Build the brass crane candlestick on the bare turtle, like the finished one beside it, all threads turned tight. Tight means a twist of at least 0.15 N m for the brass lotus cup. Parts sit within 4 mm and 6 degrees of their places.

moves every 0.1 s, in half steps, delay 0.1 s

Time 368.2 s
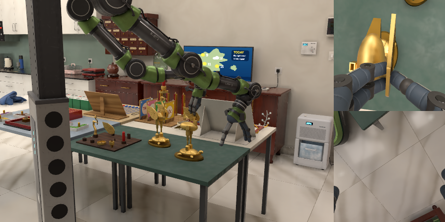C512 R576611606500600500588500548126t500425646i512574647m488574647e517524580 L537600710478598504553509585000t500507645i512492646m488492647e458536666

hold
hold
L496498502
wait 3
L497500501
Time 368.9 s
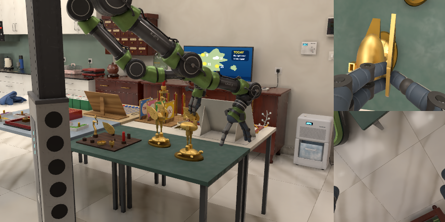C512 R576611606500600500588500548126t500425646i512574647m488574647e518524580 L537600710478598504553509585000t500507645i512492646m488492647e458536666

L497502501497500501500
L496506502496500502500
L496508502494500501500
L497510501
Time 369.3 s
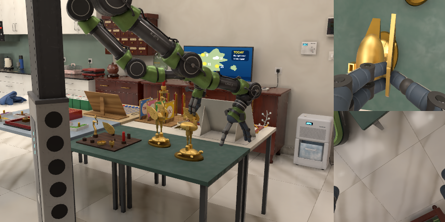C512 R576611606500600500588500548126t500425646i512574647m488574647e518524580 L537602710477597502553511584000t500507645i512492646m488492647e458535667

L497508501497500501500
L497506501t500483491m500517491
L497506501
L497508498
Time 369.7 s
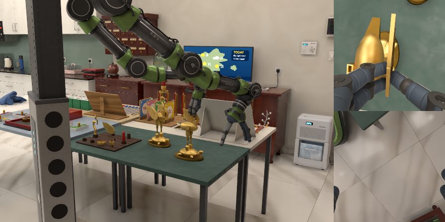C512 R576611606500600500588500548126t500425646i512574647m488574647e518524580 L537603710477597501552512584000t500507645i512492646m488493646e459534667

L497510498
L497512498
L497512501
L497512501
